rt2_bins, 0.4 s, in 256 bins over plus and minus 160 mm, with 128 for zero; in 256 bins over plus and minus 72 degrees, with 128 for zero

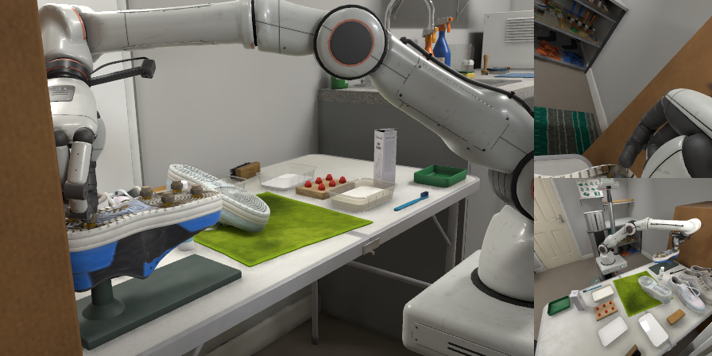R 454 535 858, -10 7 -99, -79 60 13, 2, tips 25 48 155, 26 80 157, 9 64 90, -14 61 80, -31 59 73. Base. Camera -164 844 1072, 66 -71 -24, -73 -68 -3

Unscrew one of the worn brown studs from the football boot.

0 129 128 132 128 128 107 246 127 117 132 127 134 131 128 127 128 128 128 128 128 128 128 128 128 128
